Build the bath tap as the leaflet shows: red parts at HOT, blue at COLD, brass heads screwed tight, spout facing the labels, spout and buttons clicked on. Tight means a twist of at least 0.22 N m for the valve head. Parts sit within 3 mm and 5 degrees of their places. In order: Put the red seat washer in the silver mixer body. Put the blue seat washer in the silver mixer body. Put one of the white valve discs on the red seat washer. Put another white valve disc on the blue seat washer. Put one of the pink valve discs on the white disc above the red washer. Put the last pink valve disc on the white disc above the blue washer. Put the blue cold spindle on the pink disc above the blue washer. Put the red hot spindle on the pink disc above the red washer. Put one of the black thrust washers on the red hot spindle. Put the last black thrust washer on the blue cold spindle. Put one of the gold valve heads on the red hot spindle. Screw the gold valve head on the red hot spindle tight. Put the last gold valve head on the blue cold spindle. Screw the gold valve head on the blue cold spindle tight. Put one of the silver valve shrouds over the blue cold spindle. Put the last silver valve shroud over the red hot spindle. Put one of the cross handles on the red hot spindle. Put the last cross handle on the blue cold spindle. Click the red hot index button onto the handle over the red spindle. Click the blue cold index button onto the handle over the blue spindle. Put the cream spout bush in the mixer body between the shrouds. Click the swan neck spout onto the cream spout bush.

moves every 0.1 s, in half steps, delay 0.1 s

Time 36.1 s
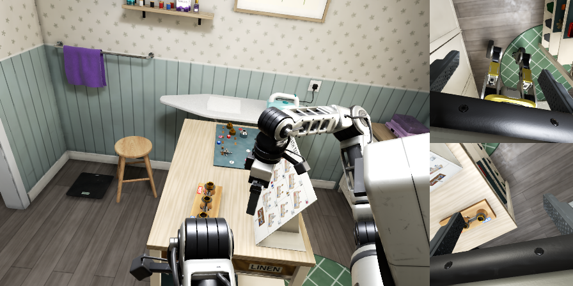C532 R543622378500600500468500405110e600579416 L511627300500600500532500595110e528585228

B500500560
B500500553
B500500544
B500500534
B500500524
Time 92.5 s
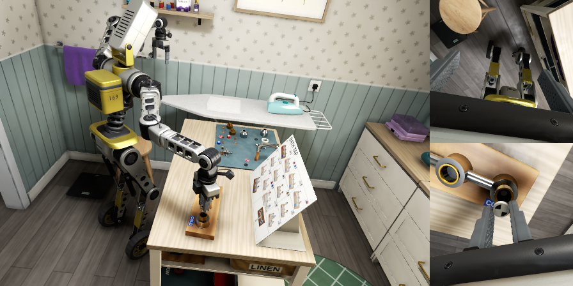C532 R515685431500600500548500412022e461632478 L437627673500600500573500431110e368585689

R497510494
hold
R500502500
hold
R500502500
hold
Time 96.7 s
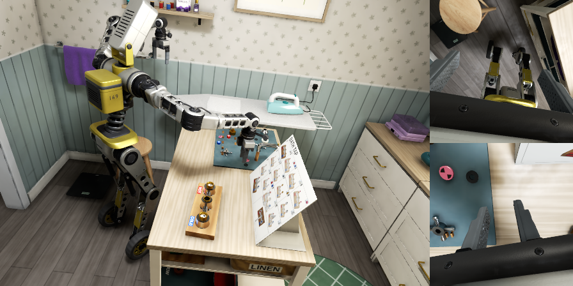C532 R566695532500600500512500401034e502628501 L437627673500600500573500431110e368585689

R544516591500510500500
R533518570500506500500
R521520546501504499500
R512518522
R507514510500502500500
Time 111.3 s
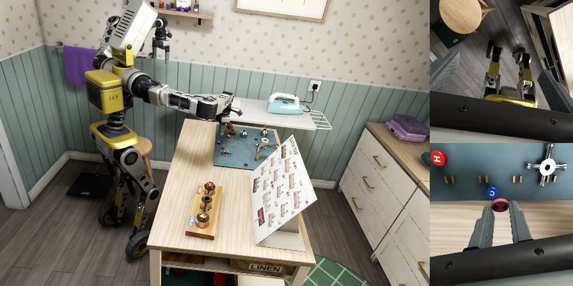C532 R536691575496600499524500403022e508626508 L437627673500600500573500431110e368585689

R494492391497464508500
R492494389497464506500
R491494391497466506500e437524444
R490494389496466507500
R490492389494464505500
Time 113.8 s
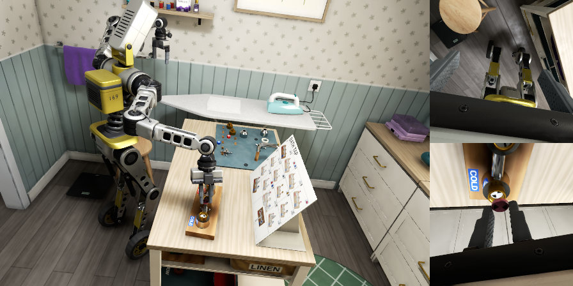C532 R518684433508594466597500523022e445628476 L437627673500600500573500431110e368585689

R498512489
R500508497
R500504500
R500502500
R500502500
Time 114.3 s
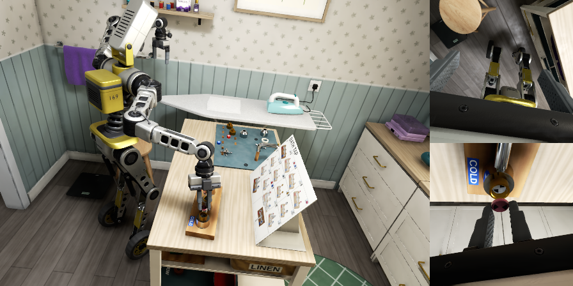C532 R517686431509593465597500525022e445629476 L437627673500600500573500431110e368585689

hold
hold
hold
R502512496500498500500
R503526492
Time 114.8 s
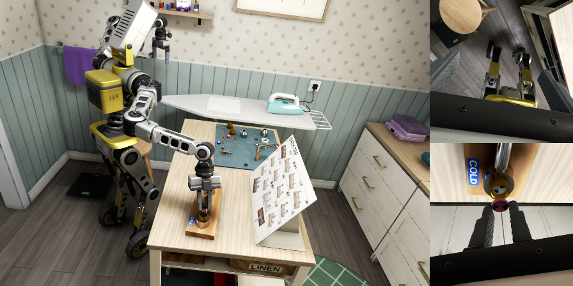C532 R517687430509593465597500526022e446629476 L437627673500600500573500431110e368585689

R503528492
R503522497
R500516500
R500512500
R500506500
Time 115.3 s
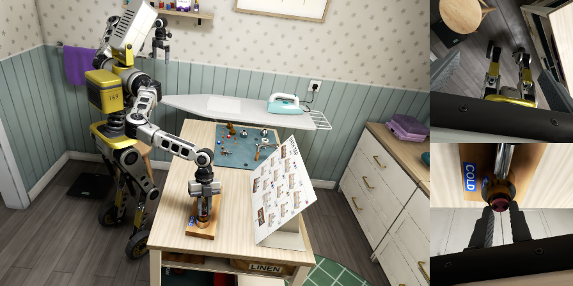C532 R518693429509593465596500526022e447631476 L437627673500600500573500431110e368585689

R501504501500500500510
R501502501500500500507
R500500500
hold
hold
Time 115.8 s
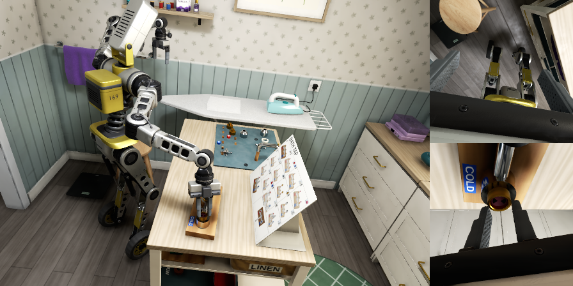C532 R518693429509593465597500526029e447632476 L437627673500600500573500431110e368585689

hold
R500478500e493498501
R500458500
R500452500
R500464500
R500494500
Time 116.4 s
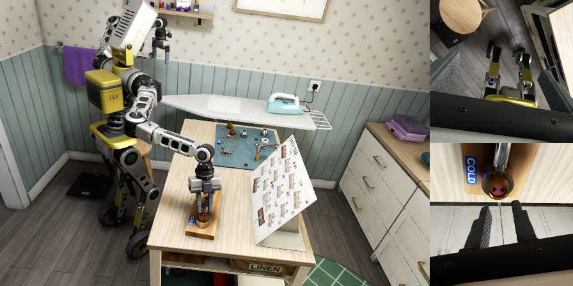C532 R518685429509593465597500526029e446629476 L437627673500600500573500431110e368585689

R500520500
R500522500
hold
hold
R500500500500500500490
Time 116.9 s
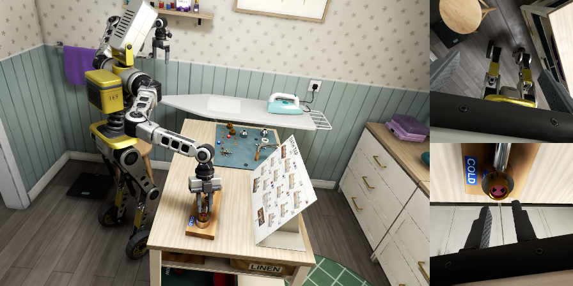C532 R518688429509593465597500526029e446629476 L437627673500600500573500431110e368585689

hold
hold
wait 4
B500500501
B500500503
B500500505
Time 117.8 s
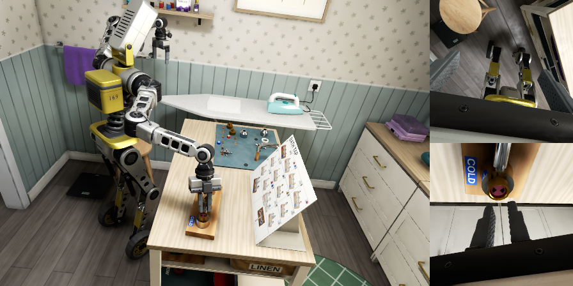C532 R518688430509593465596500526019e447630476 L437627673500600500573500431110e368585689

B500500507
B500500508
B500500509
B500500510
B500500512
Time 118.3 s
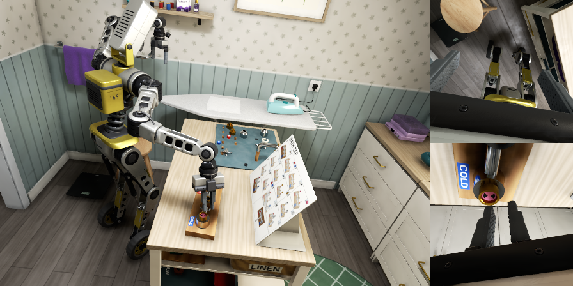C532 R522688433510593466596500529019e449630477 L435627674500600500574500433110e365585688

B500500513
B500500514
B500500515
B500500516
B500500517
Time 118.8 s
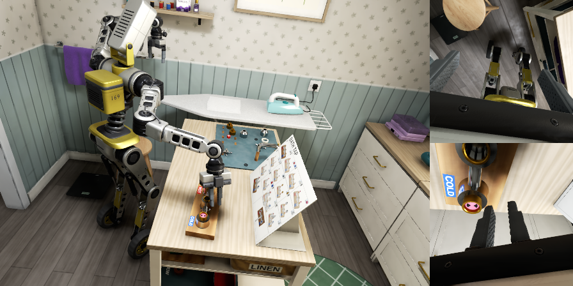C532 R530688440512593466594500534019e456629481 L429627676500600500578500437110e358585686

B500500518
B500500518
B500500518
B500500517
B500500517
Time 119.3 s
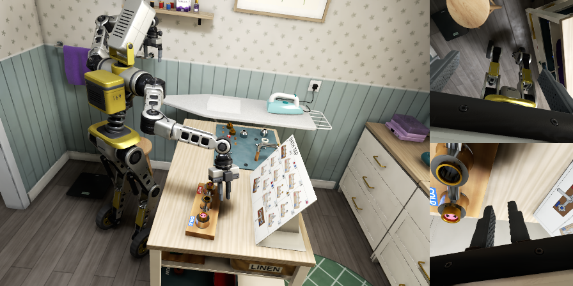C532 R539688449514593467592500540019e462629485 L423627678500600500582500443110e351585683

B500500518
B500500518
B500500517
B500500516
B500500515
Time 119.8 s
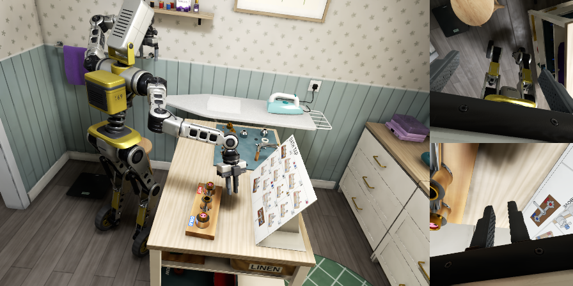C532 R547688458516593468589500546019e468629489 L417627679500600500585500448110e345585680

B500500514
B500500513
B500500512
B500500511
B500500510
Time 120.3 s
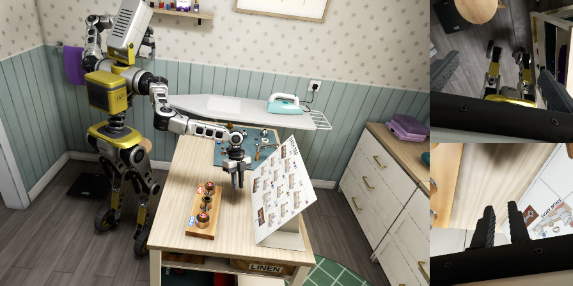C532 R553688466518593469586500550019e472629493 L412627680500600500588500452110e340585677

B500500509
B500500507
B500500505
B500500503
hold
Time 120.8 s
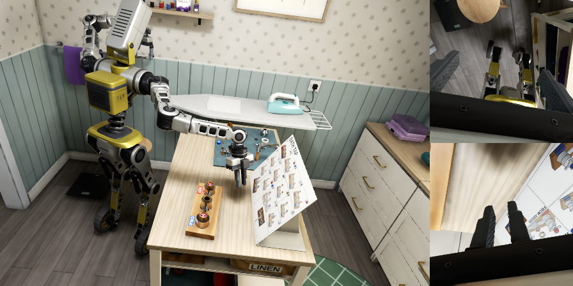C532 R556688470519593469585500553019e474629494 L409627680500600500589500455110e338585676

B500500505
B500500517
B500500530
L499500501 B500500532
R501500501 B500500521
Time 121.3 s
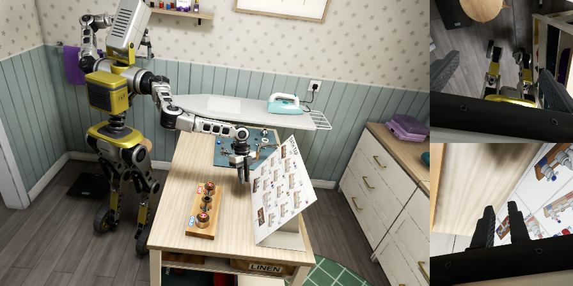C532 R561688477520593470582500557019e478630498 L404627681500600500591500459110e334585673

R499500499
L501500499
hold
hold
R501496501
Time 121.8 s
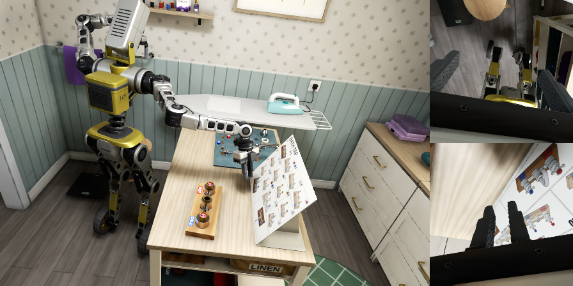C532 R564688483521593471580500560019e481629501 L400627681500600500593500462110e330585671

R503474509501504501500
R505452520504512502500
R511448541510522505500
R517458556512530507500
R521472563512534507500e551490526
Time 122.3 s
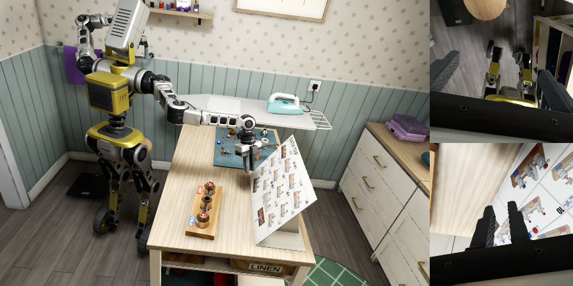C532 R566679490516595474587500550019e487624503 L400627681500600500593500462110e330585671

R521482563514536506500e550498527
R519488564514536506500e549502529
R521492563514534503500e544506527
R523496563514534503500
R525498562516536502500
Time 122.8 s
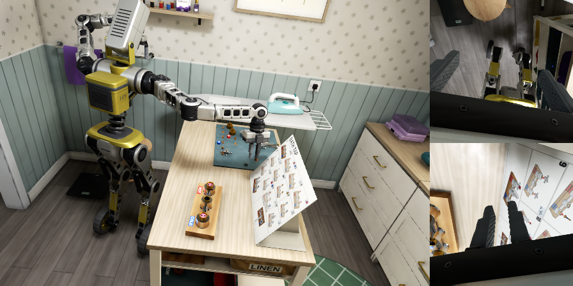C532 R571675505504598482597500523019e497625509 L400627681500600500593500462110e330585670

R526500563516536502500
R526502563516534499500
R528502562516534499500
R529502560514534498500
R530502562514534498500e529510528
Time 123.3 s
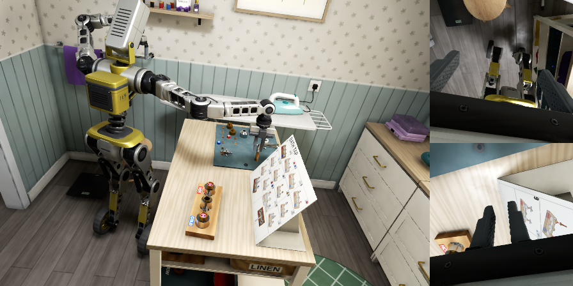C532 R579675523499600497599500487019e508626519 L400627681500600500593500462110e330585671

R532500560516536496500e524510529
R535500561514536495500e520508528
R533500559513534493500e520508525
R536502559514534492500
R536500559514534492500
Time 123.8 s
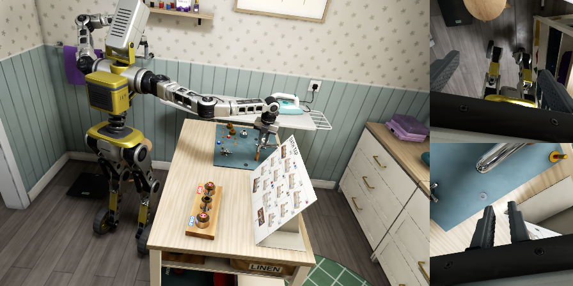C532 R587675540505599510590500456019e514628526 L400627681500600500593500462110e330585671

R538500558513534491500
R539500556513536491500
R538500555512536489500
R539500554512534489500
R541502555509534489500
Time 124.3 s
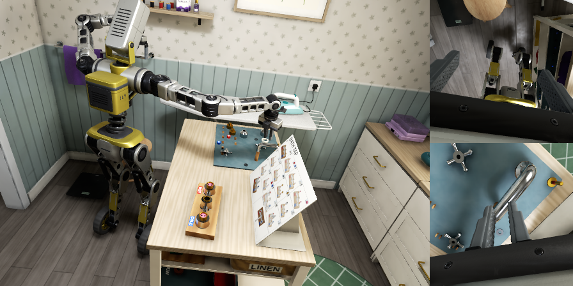C532 R597675553516597517573500431019e517628531 L400627681500600500593500462110e330585671

R544502552509536489500
R544504552509534486500
R542510551509534486500
R544518550506536486500
R546526550506536486500
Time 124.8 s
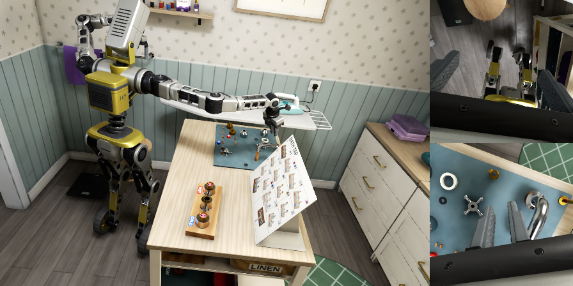C532 R609677569534592517544500410019e522627540 L400627681500600500593500462110e330585671

R544542547505532485500
R538554541503528486500
R526554525502520490500
R514546512502510496500
R504530502501504499500
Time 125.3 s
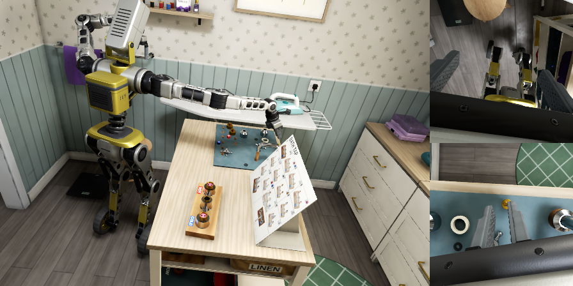C532 R618689579547588510521500402019e526628550 L401627681500600500593500462110e330585671

R501518501
R500510500
R500508500
hold
hold
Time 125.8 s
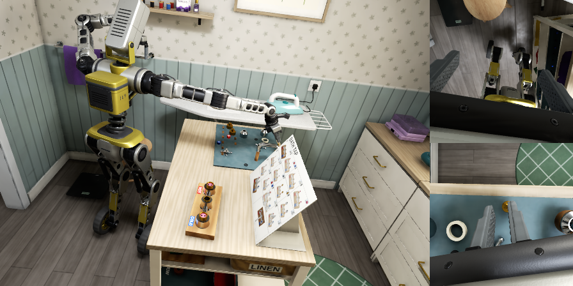C532 R619693579547588510520500402019e526629551 L400627681500600500593500462110e330585671

hold
R500500500499508499500
R503500500499514499500
R504502499500522500500
R506504497500528500500
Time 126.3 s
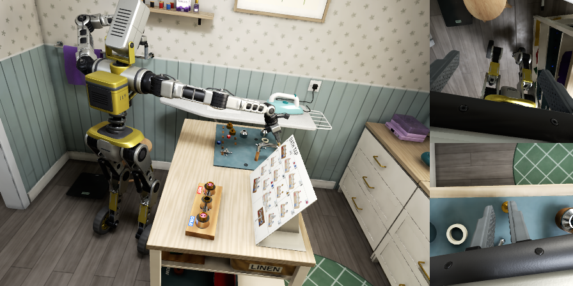C532 R619693579548587505510500401019e526629553 L400627681500600500593500462110e330585671

R504506496500530500500
R504506496500530500500
R504506496500530500500
R503508497500528500500
R503522497500522500500
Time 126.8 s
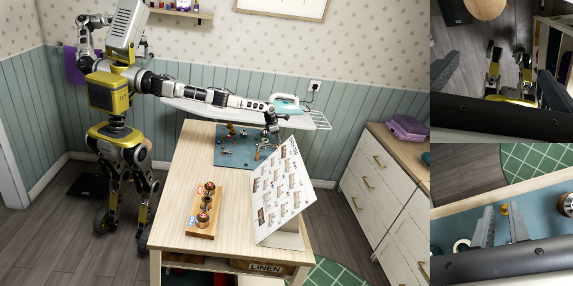C532 R620695578548587492483500401019e528630560 L400627681500600500593500462110e330585671

R503534497500514500500
R501536499500508500500
R500532500
R500524500
R500514500
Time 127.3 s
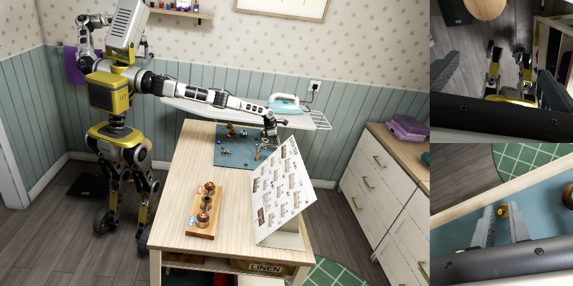C532 R621703578547587488476500403019e528635566 L400627681500600500593500462110e330585671

R500506500
hold
hold
R500500500500500500481
hold
hold
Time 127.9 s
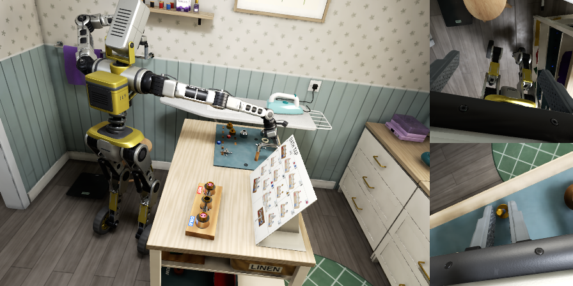C532 R621704578547587489476500403007e528635566 L400627681500600500593500462110e330585671

hold
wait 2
R500474500
R499444499
R496414493500498500500
R491398484500494500500
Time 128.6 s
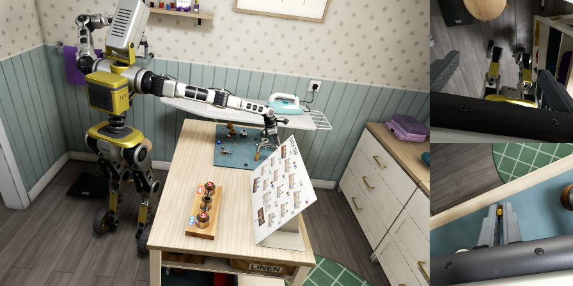C532 R621696578547587488476500403007e528630560 L401627681500600500593500462110e330585671

R483396470500492500500
R473402457500488500500
R464416441500484500500e468506407
R456434426500480500500e459522407 Le500504500
R449454416500476500500e452532408
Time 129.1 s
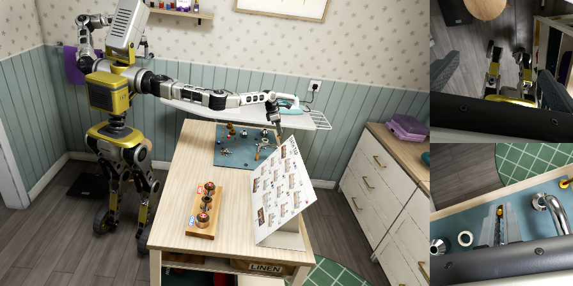C532 R614671567549587494487500401007e521629537 L400627681500600500593500462110e330585670

R445470412500474500500e443534413
R442482406499474501500e440530422
R442488406500472503500e439528431
R441492405501472501500e436526437
R441494405500474500500e437520444
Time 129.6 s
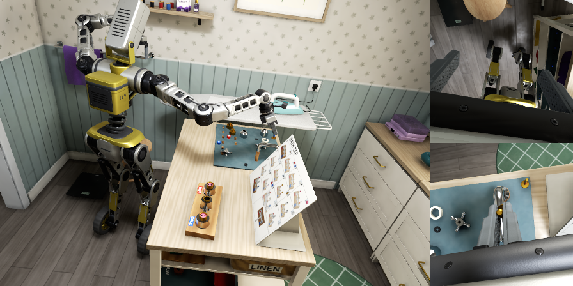C532 R599664542548587505511500401007e505637517 L400627681500600500593500462110e330585671

R442492406500474500500e438520454
R442492406500472500500e443518463
R442494406500474500500e447510467
R441494405499474501500e451502471
R441492407499474501500e460500477
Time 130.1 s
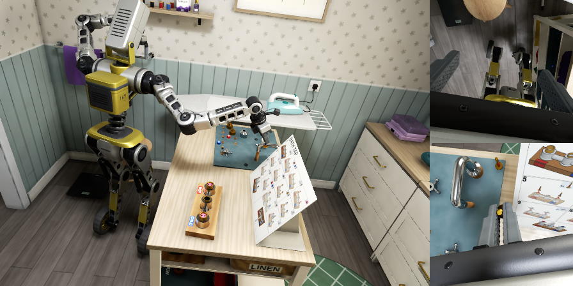C532 R583662517546587517534500406007e489641506 L401627681500600500593500462110e330585671

R441492407500474500500
R442496406500474500500
R441504405500472500500
R442522409500474500500
R448542418499476501500
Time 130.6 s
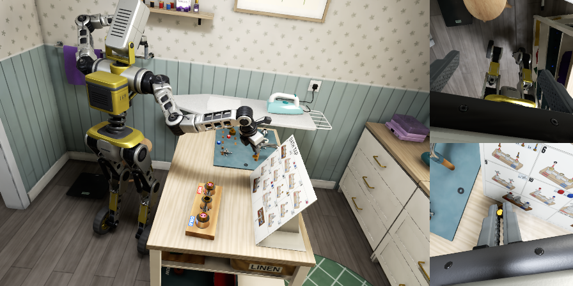C532 R569661494541587527554500416007e483638503 L400627681500600500593500462110e330585671

R458568435499482501500
R472584455497486500500e500530506
R485576475
R493556490500498500500
R497530497
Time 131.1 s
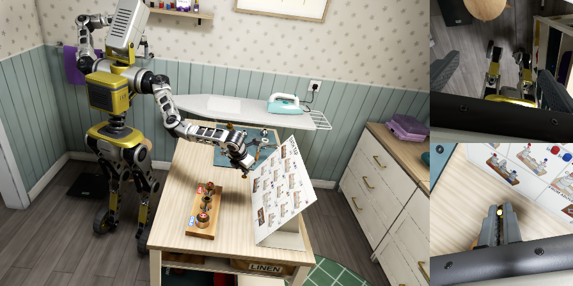C532 R559678479537587532566500425007e481642503 L401627681500600500593500462110e330585671

hold
hold
hold
hold
B500500498
B500500495
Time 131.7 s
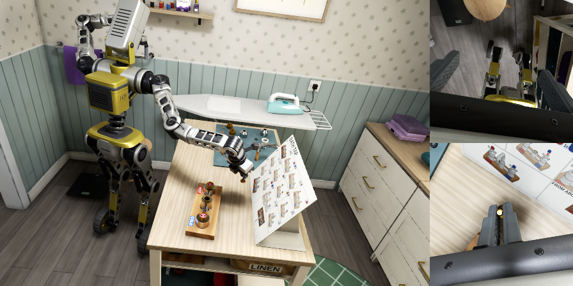C532 R559682479537587532566500425007e481644503 L401627681500600500593500462110e330585671

B500500492
B500500490
B500500488
B500500486
B500500484
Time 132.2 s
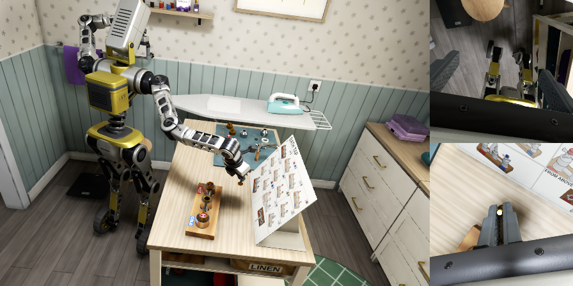C532 R555682472538587531563500422007e478644500 L405627681500600500591500459110e334585673

B500500484
B500500483
B500500483
B500500483
B500500484
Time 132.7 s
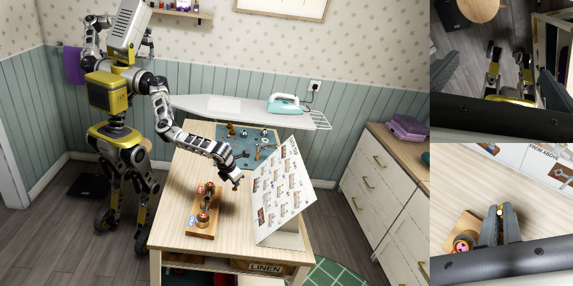C532 R548682463540587528558500419007e473644495 L411627680500600500588500453110e340585677

B500500485
B500500487
B500500489
B500500491
B500500493
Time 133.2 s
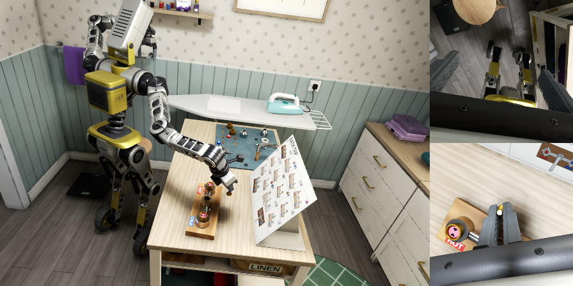C532 R542682456541587526554500416007e469644492 L416627679500600500586500449110e345585680

B500500495
B500500497
B500500489
B500500472
R497500497 L501500499 B500500455
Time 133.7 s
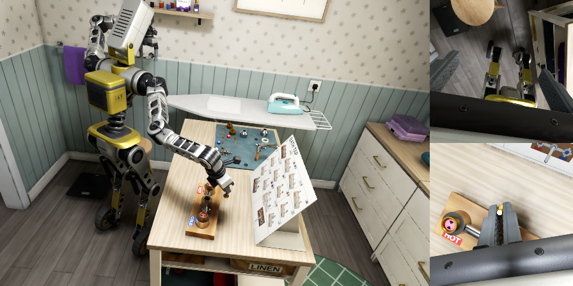C532 R536682450542587524550500414007e465644488 L420627679500600500584500445110e349585682

B500500446
R497500497 B500500447
B500500458
R501500501 B500500477
hold
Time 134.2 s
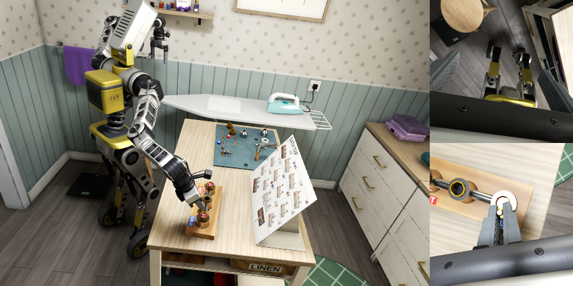C532 R513682429546587518536500407007e450644480 L435627674500600500574500433110e365585688

R504500502 L499500501
L499500501
R500500500
hold
hold
hold
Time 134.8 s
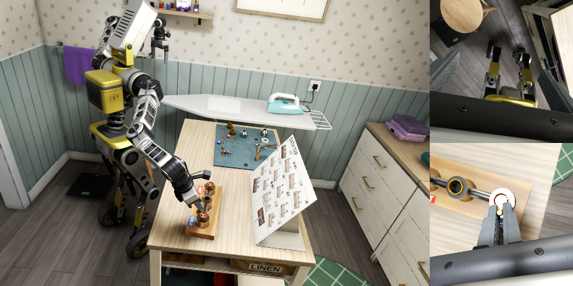C532 R514682429545587518536500407007e449644479 L435627674500600500574500432110e366585689

R497500500
R494498500
R494498500
R494500500
hold
hold
